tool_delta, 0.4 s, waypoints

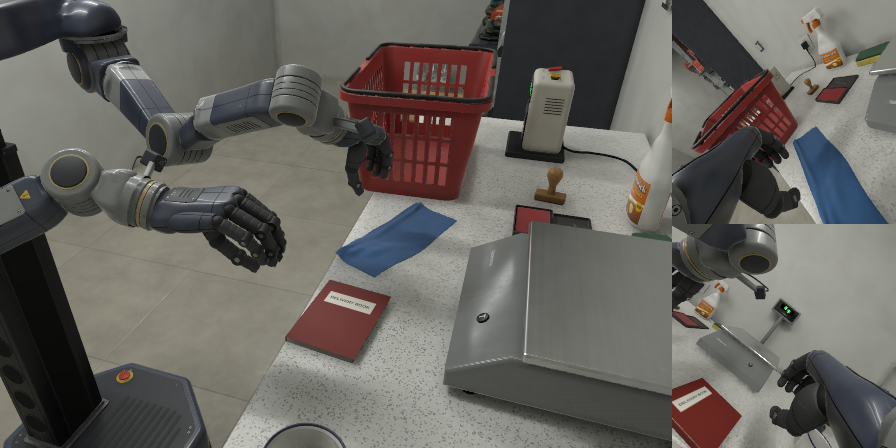R -94 380 551, 61 79 -9, 78 -62 -12, 27, tips 15 26 125, 21 68 125, 4 68 125, -13 69 122, -27 71 109. L 56 410 821, 13 98 16, -67 20 -71, 43, tips 15 -18 124, 21 -76 125, 4 -77 125, -12 -77 122, -27 -79 109. Camera 550, 0 52 85, 100 1 0

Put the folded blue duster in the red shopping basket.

R500500500500500500501t500500500i500500500m500500500r500500500l500499500 L527562579481501502499t500500500i500501499m500501500r500499500l500500500
